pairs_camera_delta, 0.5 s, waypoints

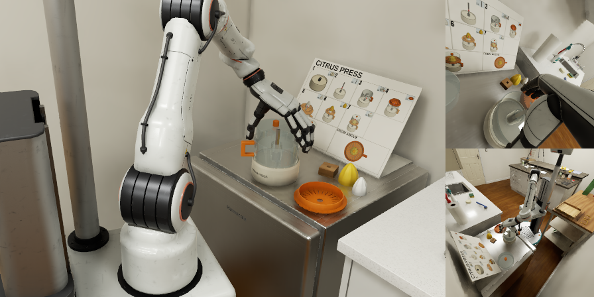R 166 -27 1392, -3 90 44, 96 15 -25, 136, tips 21 -20 172, 30 156 174, 6 153 176, -17 153 171, -39 147 146. Base. Camera 706, 2 -90 -44

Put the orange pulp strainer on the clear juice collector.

position x=+21 y=-33 z=-46 rotation rx=-0.2 ry=+0.5 rz=+0.7 thumb thumb_x=+0 thumb_y=+1 thumb_z=+1 index index_x=+0 index_y=-3 index_z=+1 middle middle_x=+0 middle_y=+0 middle_z=+0 ring ring_x=+0 ring_y=+1 ring_z=+0 little little_x=-1 little_y=+4 little_z=-2 | base forward=+0 left=+0 turn_left=+0.0
